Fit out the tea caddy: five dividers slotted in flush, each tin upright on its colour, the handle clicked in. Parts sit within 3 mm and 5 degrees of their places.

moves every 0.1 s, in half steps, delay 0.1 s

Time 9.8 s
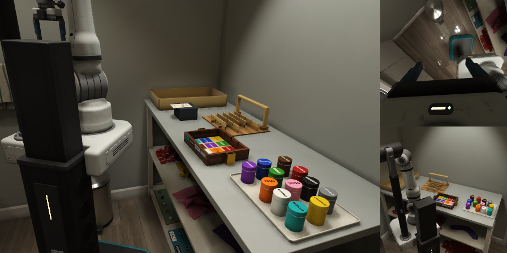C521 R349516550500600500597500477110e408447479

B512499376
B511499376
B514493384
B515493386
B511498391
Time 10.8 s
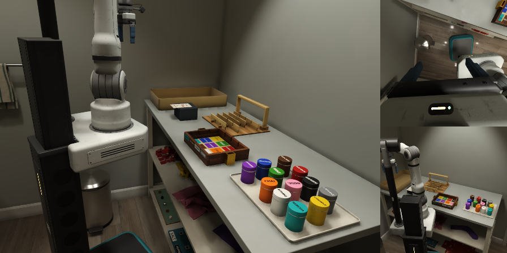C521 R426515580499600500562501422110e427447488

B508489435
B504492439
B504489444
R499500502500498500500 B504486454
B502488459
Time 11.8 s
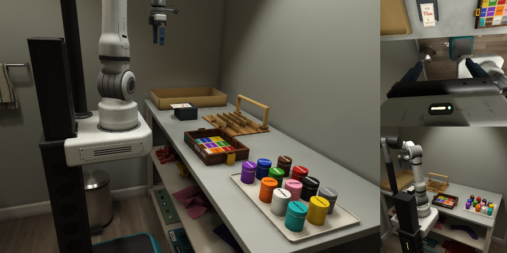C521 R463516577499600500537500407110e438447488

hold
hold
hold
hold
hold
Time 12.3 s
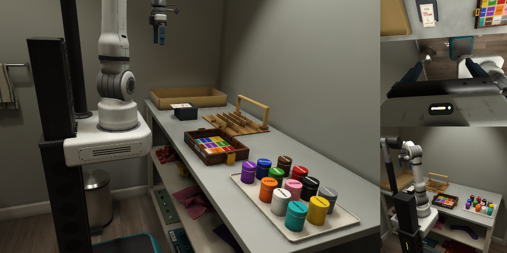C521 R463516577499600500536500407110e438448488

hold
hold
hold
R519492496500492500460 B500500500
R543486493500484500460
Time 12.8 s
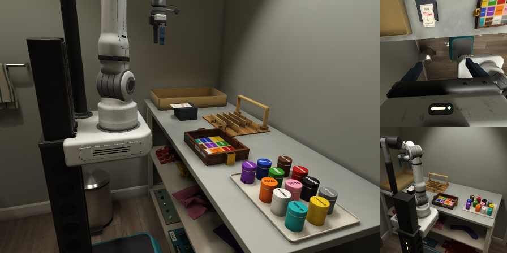C521 R463515577500600500537500407110e438448488

R576490491500476500460
R600500488500470500460
R614508485500468500460
R617512485500466500460
R615518483498466499460
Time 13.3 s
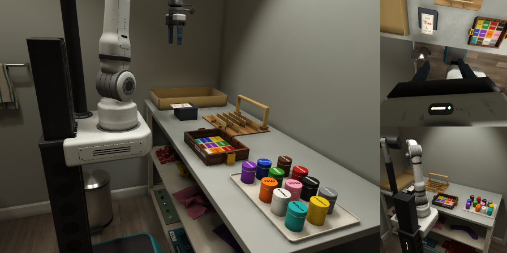C521 R486515575499600500558501418067e442448492

R615524483499464497460
R615530483499464497464
R614534485501466498500
R611542486501466498500
R607550485498464499500
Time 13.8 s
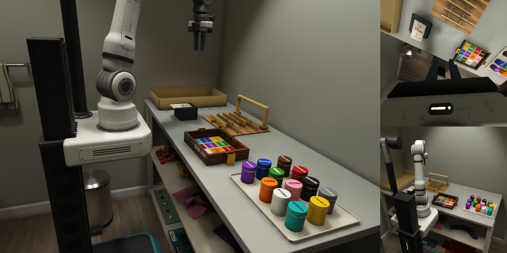C521 R515522571499600500580501440022e453451501

R601558486498464499500
R597566488501466498500
R590576488501466498500
R583582488501466498500
R573590492498464499500
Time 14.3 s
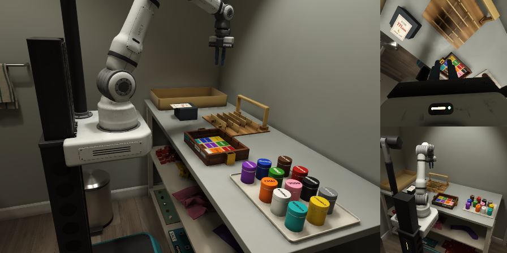C521 R541539567499600500595501468018e470458509

R568596493498464499500
R558602493501466498500
R549606492501466498500
R539608492501466498500
R531612497501466498500
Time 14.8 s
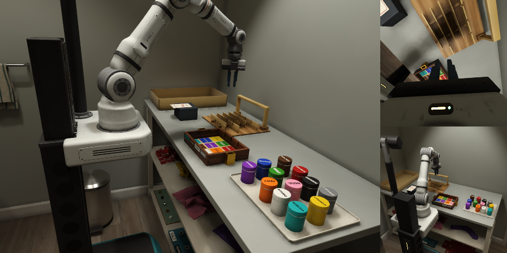C521 R557565565499600500600501499018e486468515

R524614497500466500500
R517614497500466500500
R511602498501468498500
R507588500501474498500
R503566499500480500500
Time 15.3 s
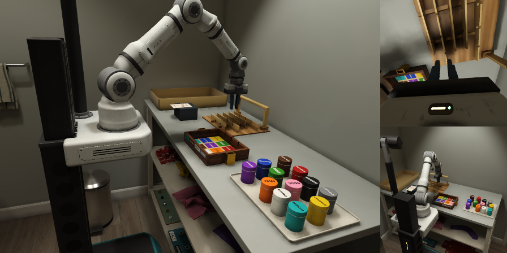C521 R562594565500600500596500529018e498481521

R501550498500486500500
R500526500501492498500
hold
hold
hold
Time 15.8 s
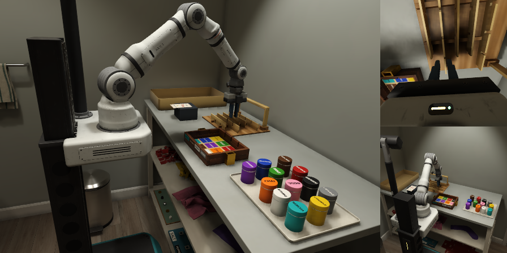C521 R562603565500600501593500537018e502486524

hold
R495512518
R491524538
R486532549
R483534547500498500500
R481538543
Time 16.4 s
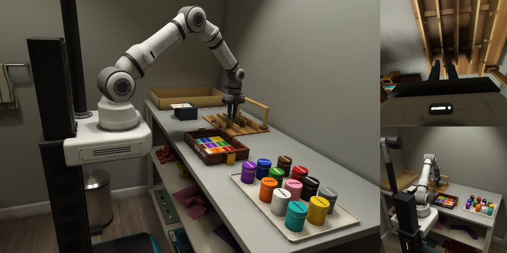C521 R561607571500600500593500537018e502489528

R484544538500500500500
R492536523
R497520508
hold
hold
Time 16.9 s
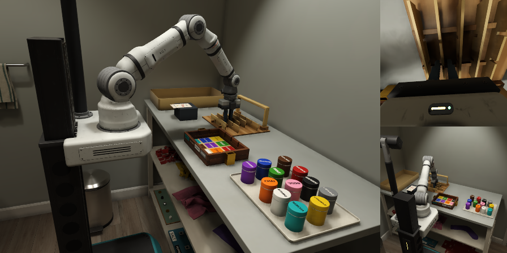C521 R558616579500600500593500538018e503496534

R500500500
R500500500500500500482
hold
hold
hold
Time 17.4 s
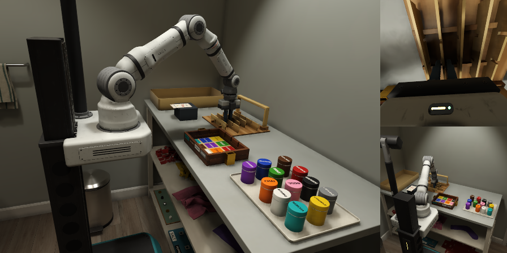C521 R557616579500600500593500538006e503496534

hold
hold
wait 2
R500486500
R498468499
R495442489501500503500
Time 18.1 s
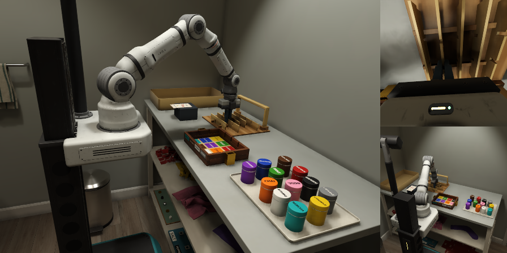C521 R557614579500600500593500538005e503496534

R489424473499500504500
R478420447498500506500
R465432423500500507500
R457448406499500509500
R454462399499500509500
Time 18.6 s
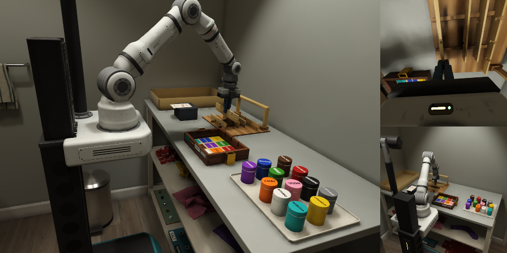C521 R552597566496600501593504538005e497482525

R452474395497500508500
R452482393497502508500
R453490391499502509500
R453494391499500509500
R452498393499500509500
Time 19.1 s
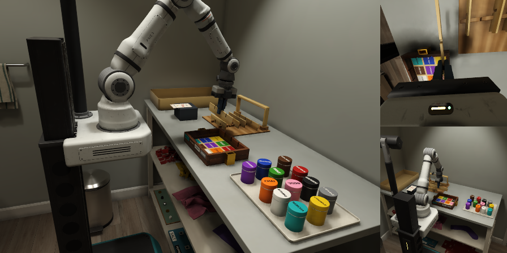C521 R540591539488599500592511537005e489468509

R452502393497500508500
R453510394498500506500
R454518397498500506500
R459532410498500506500
R467542427497500508500
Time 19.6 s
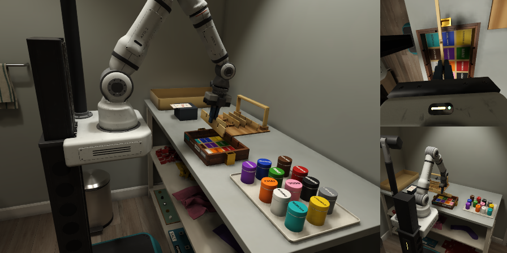C521 R528594511483598499592516537005e485462496

R480542458498500506500
R491534482
R496518495
hold
hold
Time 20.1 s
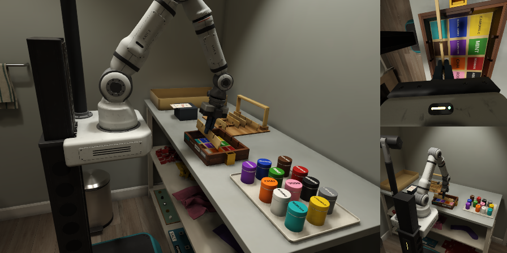C521 R525602503479598499591520537005e491465493

R500500500
hold
R500500500
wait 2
R505504496
R509508494
R506512494
R502514497
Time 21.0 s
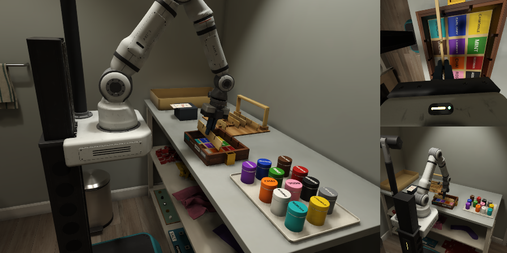C521 R526603503479598499591520537005e492465493

R501510496
R502504494498500499500
R501508498494498498500
R499514502489498495500
R499512502
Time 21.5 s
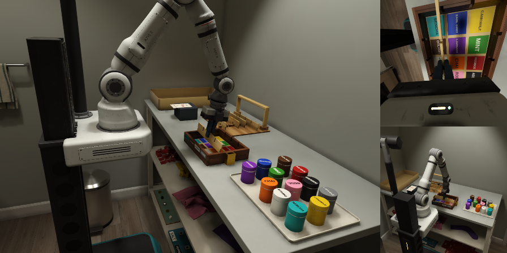C521 R526606502480598496591520537005e494467493

hold
R500500500
hold
hold
hold
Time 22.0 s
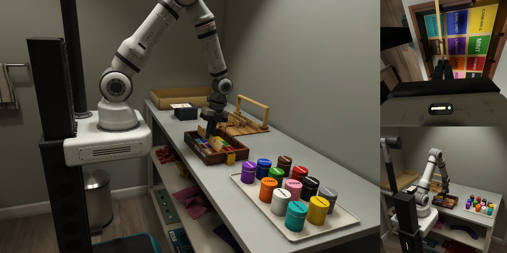C521 R526607502482598493591519536005e494468495

R500510500
R499520502
R499520502
R499512502
R499506502
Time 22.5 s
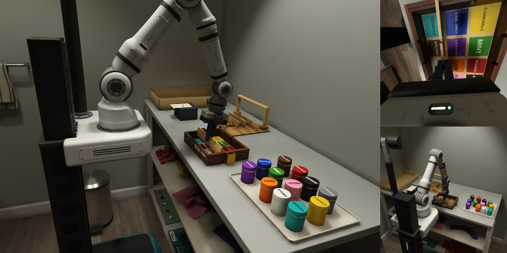C521 R526610502482598493591519536005e497469496

R502506501
R505508503
R507508504500500500500
hold
R507506504
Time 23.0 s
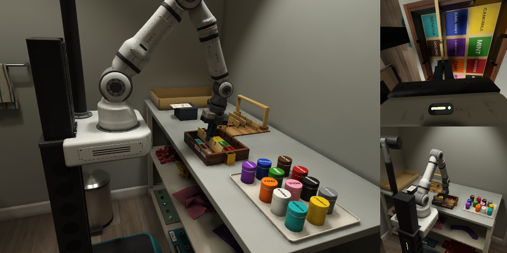C521 R527611503481598493591520537005e497470496

R505504503501500496500
R505502503502500494500
R503502502503500488500
R503502502505500486500
R502502501504500491500
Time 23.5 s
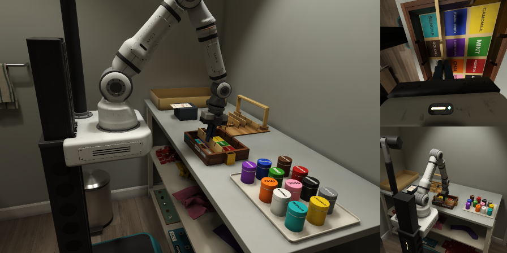C521 R527611503486599494592515537005e497470496

hold
R502500501501500498500
hold
hold
R501506503506500487500
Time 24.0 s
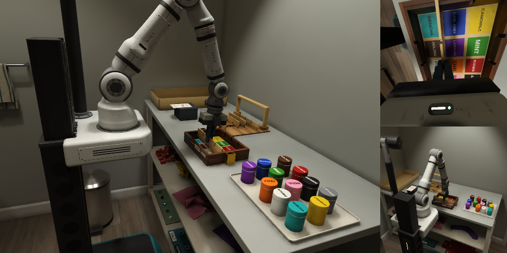C521 R527612503489599496592512537005e496469495

R501512503508500477500
R499516502508500481500
R499516502
R499516502
R499510502
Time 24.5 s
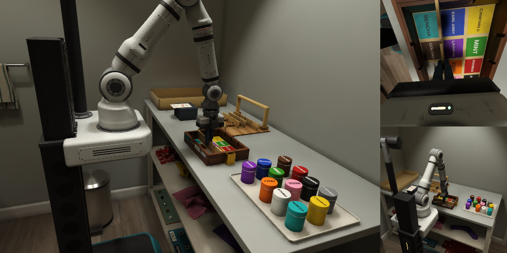C521 R527615503500600501593500537005e496469494

R497506501
hold
hold
R498504499500500500514
hold
hold
